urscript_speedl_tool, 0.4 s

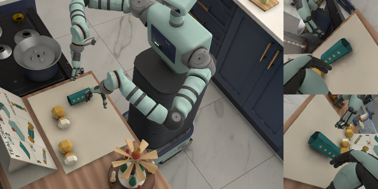R -184 1340 1113, -26 96 10, 6 12 -99, 81, tips 13 -8 104, 18 84 105, 4 87 105. L -62 1339 934, -1 96 -29, 87 -13 -47, 79, tips 13 6 104, 18 -84 105, 4 -87 105. Base. Camera 1433, 9 80 60, 99 -11 0

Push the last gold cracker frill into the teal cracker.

speedl(in_tool([-0.039, 0.166, -0.009, 0.03, 0.11, 0.85]), a=5) # right
rq_move(76) # right
set_thumb([0.000, 0.011, -0.001]) # right
set_index([0.000, -0.009, 0.000]) # right
set_middle([0.000, -0.019, 0.000]) # right
speedl(in_tool([-0.061, 0.076, -0.002, 0.00, 0.00, 0.00]), a=5) # left
rq_move(85) # left
set_thumb([-0.002, -0.013, 0.001]) # left
set_index([0.000, 0.013, 0.000]) # left
set_middle([-0.002, 0.019, 0.001]) # left
set_base([0.000, 0.000, 0.000])
